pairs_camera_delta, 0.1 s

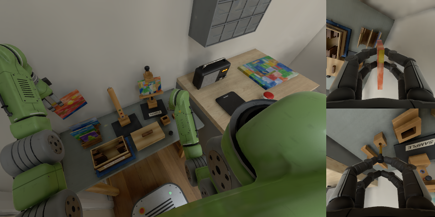R 79 -12 852, 2 14 99, -100 1 2, 9, tips 19 -12 146, 18 13 145, -18 6 143, -18 -4 143. L -500 -20 614, -9 52 85, -77 -58 28, 10, tips 19 12 146, 18 -14 146, -18 -13 146, -18 13 146. Base. Camera 789, 0 -59 -81

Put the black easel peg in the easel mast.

R: position x=-15 y=-1 z=-14 rotation rx=-0.1 ry=+3.4 rz=-13.5 grip=-9 thumb thumb_x=+0 thumb_y=+17 thumb_z=-8 index index_x=+0 index_y=-23 index_z=-11 middle middle_x=+0 middle_y=-16 middle_z=-9 ring ring_x=+0 ring_y=+15 ring_z=-8 | L: position x=+0 y=+0 z=+0 rotation rx=+0.1 ry=+0.0 rz=+0.0 grip=-10 thumb thumb_x=+0 thumb_y=-20 thumb_z=-10 index index_x=+0 index_y=+29 index_z=-17 middle middle_x=+0 middle_y=+31 middle_z=-18 ring ring_x=+0 ring_y=-27 ring_z=-15 | base forward=+0 left=+0 turn_left=+0.0
